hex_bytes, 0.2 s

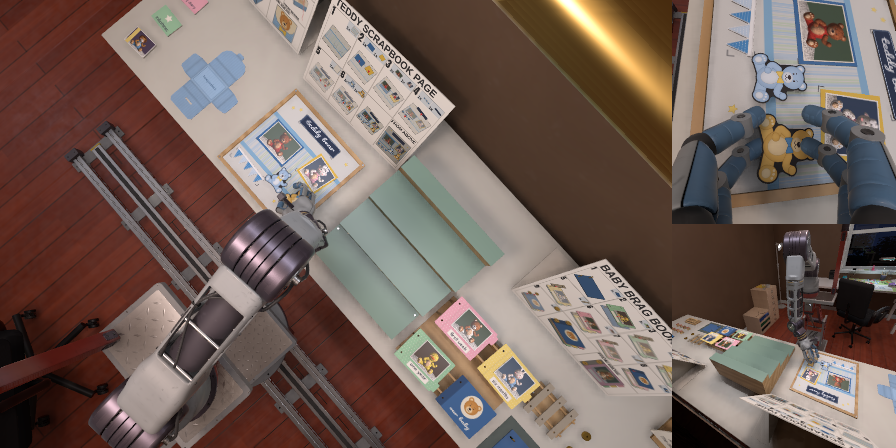R -143 1153 159, -26 80 54, 76 -18 63, 34, tips 18 -25 147, 18 25 147, -18 25 147, -18 -26 147. Base. Camera 1192, -1 100 6, 100 1 0

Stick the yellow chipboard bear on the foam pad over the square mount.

7EF80181A8FE7F58B4BB2800800800800800800800800800800800800800800800
